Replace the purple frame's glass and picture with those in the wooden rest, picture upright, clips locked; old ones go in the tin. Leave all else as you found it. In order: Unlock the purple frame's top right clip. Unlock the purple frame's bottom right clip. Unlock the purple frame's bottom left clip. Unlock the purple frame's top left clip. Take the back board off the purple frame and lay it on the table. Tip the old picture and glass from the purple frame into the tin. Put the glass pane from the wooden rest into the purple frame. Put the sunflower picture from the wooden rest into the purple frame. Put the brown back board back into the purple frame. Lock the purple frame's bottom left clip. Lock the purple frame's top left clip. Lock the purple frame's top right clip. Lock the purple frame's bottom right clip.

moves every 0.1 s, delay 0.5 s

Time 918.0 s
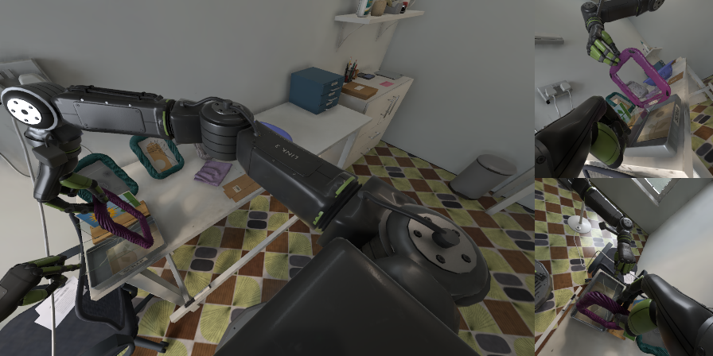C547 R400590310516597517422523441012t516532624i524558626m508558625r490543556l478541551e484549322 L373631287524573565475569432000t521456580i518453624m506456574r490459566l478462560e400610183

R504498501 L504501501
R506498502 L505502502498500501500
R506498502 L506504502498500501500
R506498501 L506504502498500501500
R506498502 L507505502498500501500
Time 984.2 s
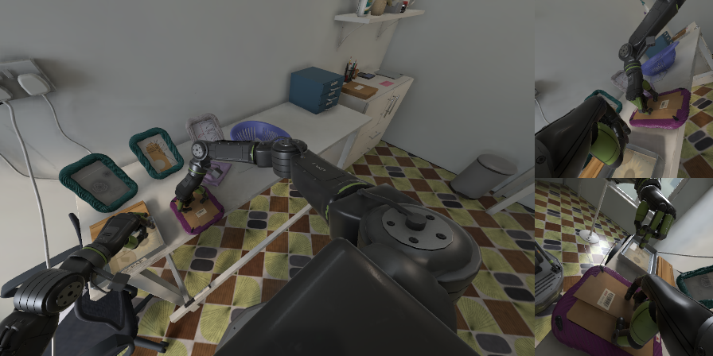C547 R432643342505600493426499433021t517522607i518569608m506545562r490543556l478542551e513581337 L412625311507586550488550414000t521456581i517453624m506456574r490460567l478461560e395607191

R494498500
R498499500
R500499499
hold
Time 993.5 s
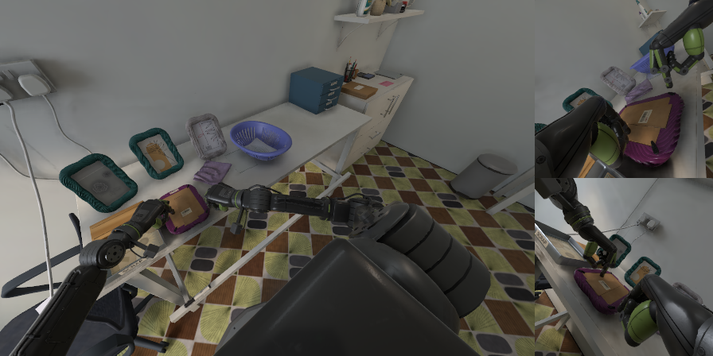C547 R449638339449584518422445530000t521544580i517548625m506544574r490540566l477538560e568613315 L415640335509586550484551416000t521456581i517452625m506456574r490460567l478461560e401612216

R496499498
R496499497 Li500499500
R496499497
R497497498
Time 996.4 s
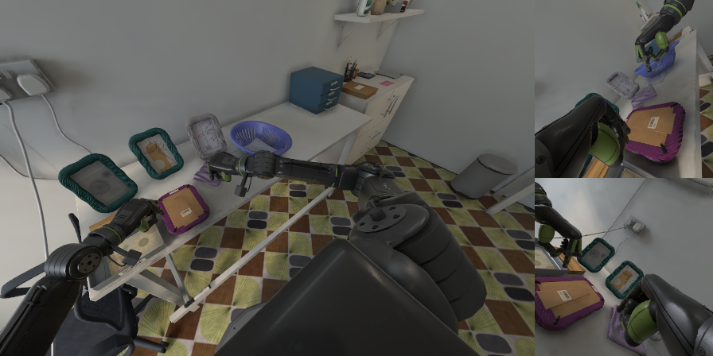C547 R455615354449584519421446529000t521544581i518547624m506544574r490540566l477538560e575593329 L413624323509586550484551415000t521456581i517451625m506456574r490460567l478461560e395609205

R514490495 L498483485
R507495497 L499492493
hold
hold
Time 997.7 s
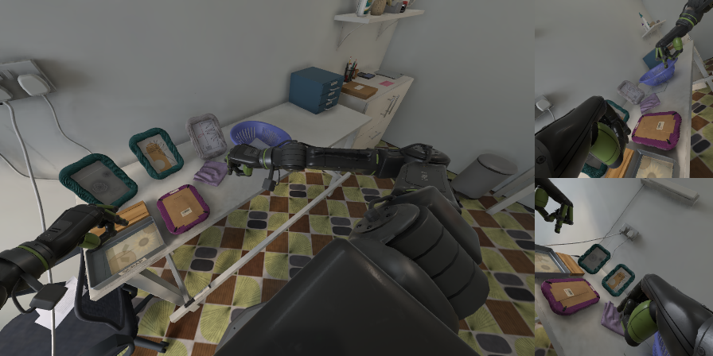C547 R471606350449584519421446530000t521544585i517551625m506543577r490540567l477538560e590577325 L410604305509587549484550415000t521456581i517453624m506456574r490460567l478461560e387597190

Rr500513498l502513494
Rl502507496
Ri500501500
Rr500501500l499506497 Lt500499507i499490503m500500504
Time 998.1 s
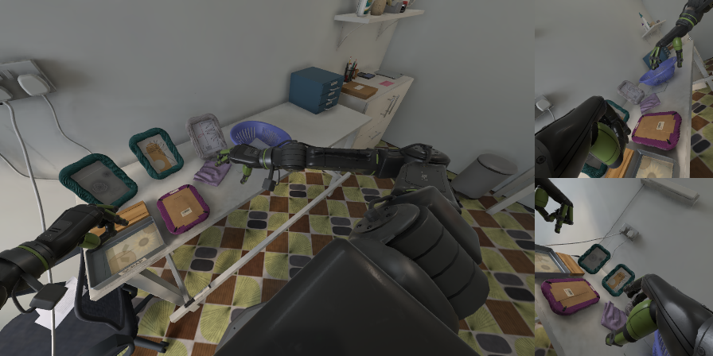C547 R471606350449584519421446530091t515492624i519600626m504598626r488593623l471589609e590577325 L410604305509587549484550415000t521456581i517453624m506456574r490460567l478461560e387597190

Rl499506497 Lt498507527i498475505m499499520r500501513l500502505
Lt496530542i501455503m498478542r499493537l500500526
Lt495553534i503455498m498445544r497456553l497475546
Lt496547517i504468496m499447529r498439541l493445540
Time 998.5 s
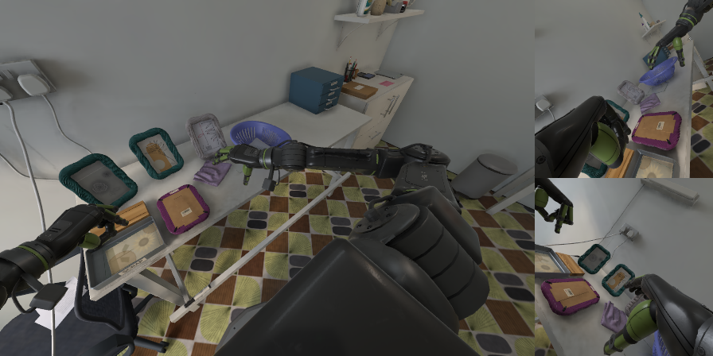C547 R471606350449584519421446530096t515488623i521606624m504607626r488606621l473599605e590577325 L410604305509587549484550415000t521456581i517453624m506456574r490460567l478461560e387597190

Lt498530501i504483496m500463509r499448517l494436515
Lm500482500r499470500l498461498
Lt500504499i501497499r500487498l500482493
hold
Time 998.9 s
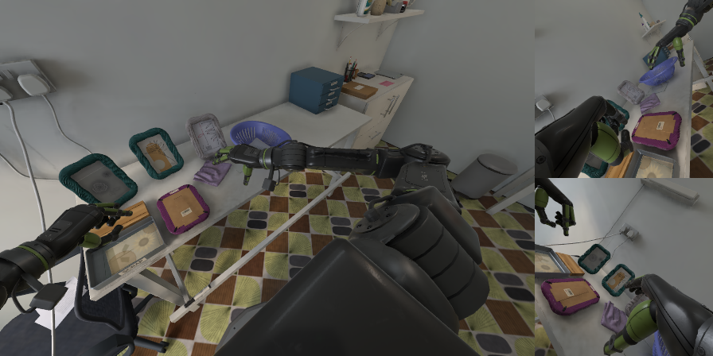C547 R471606350449584519421446530096t515488623i521606624m504607626r488607622l472605602e590577325 L410604305509587549484550415043t517482622i517412628m504436617r489452605l478461588e387597190

hold
Lr500499500l500499500
Ll500499500
hold
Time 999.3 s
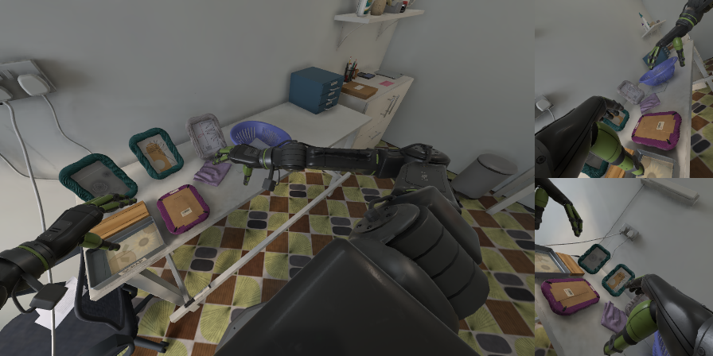C547 R471606350449584519421446530096t515488623i521606624m504607626r488607622l472605602e590577325 L410604305509587549484550415096t515511623i521395624m504395625r487396622l472399604e387597190

hold
hold
hold
hold
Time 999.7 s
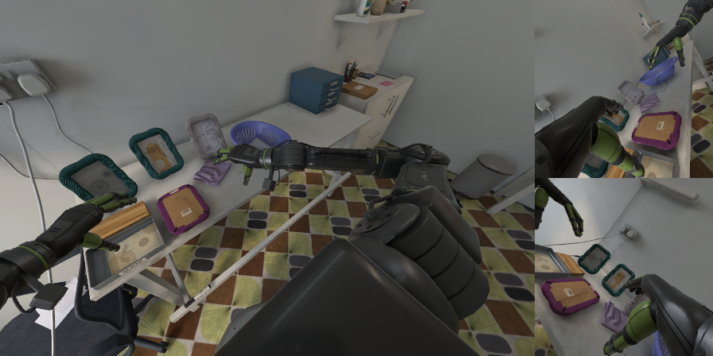C547 R471606350449584519421446530096t515488623i521606624m504607626r488607622l472605602e590577325 L410604305509587549484550415096t515512623i521394624m504394625r488393622l472396602e387597190

hold
hold
hold
hold
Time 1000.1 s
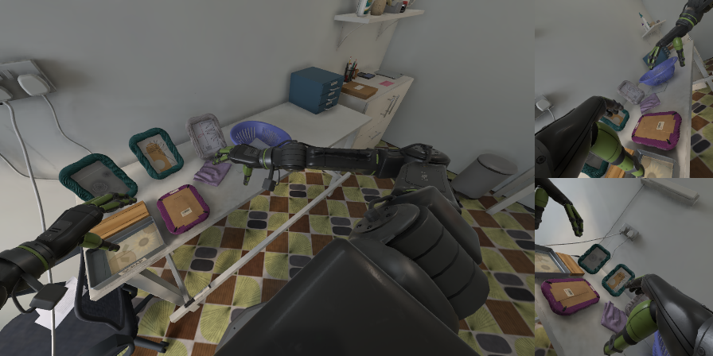C547 R471606350449584519421446530096t515488623i521606624m504607626r488607622l472605602e590577325 L410604305509587549484550415096t515512623i521394624m504394625r488393622l472396602e387597190

hold
hold
hold
hold
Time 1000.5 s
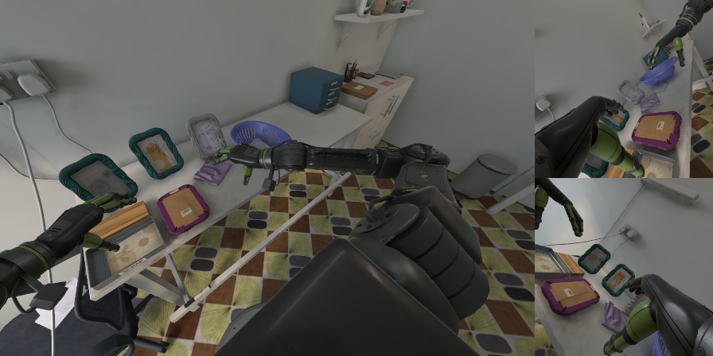C547 R471606350449584519421446530096t515488623i521606624m504607626r488607622l472605602e590577325 L410604305509587549484550415096t515512623i521394624m504394625r488393622l472396602e387597190

hold
hold
hold
hold
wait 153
done
